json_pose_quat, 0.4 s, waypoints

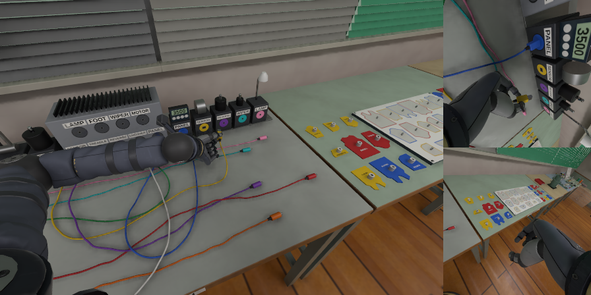R 430 -381 1090, 8 24 -97, 94 -34 -1, 13, tips 15 27 125, 15 67 126, 7 43 74, -10 40 66, -22 39 60. L 605 216 869, 91 -40 -10, -5 -37 93, 4, tips 16 -33 124, 16 -59 126, 7 -45 65, -10 -42 58, -22 -41 52. Base. Head 20 43. Camera 128 28 1297, 69 25 -68, 34 -94 0
{"right": {"position": [0.430, -0.381, 1.090], "rotation": [0.077, -0.813, -0.568, -0.105], "gripper": 0.013, "thumb": [0.015, 0.027, 0.125], "index": [0.015, 0.067, 0.126], "middle": [0.007, 0.043, 0.074], "ring": [-0.010, 0.040, 0.066], "little": [-0.022, 0.039, 0.060]}, "left": {"position": [0.605, 0.216, 0.869], "rotation": [0.484, 0.685, 0.288, 0.463], "gripper": 0.004, "thumb": [0.016, -0.033, 0.124], "index": [0.016, -0.059, 0.126], "middle": [0.007, -0.045, 0.065], "ring": [-0.010, -0.042, 0.058], "little": [-0.022, -0.041, 0.052]}, "base": [0.000, 0.000, 0.000], "head": [0.349, 0.742]}

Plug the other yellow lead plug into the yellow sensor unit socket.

{"right": {"thumb": [0.015, 0.028, 0.124], "index": [0.014, 0.067, 0.125], "little": [-0.021, 0.039, 0.060]}, "left": {"position": [0.615, 0.247, 0.859], "rotation": [0.522, 0.598, 0.397, 0.460], "gripper": 0.000, "thumb": [0.016, -0.039, 0.123], "index": [0.017, -0.052, 0.124], "middle": [0.006, -0.045, 0.064], "little": [-0.021, -0.041, 0.052]}}
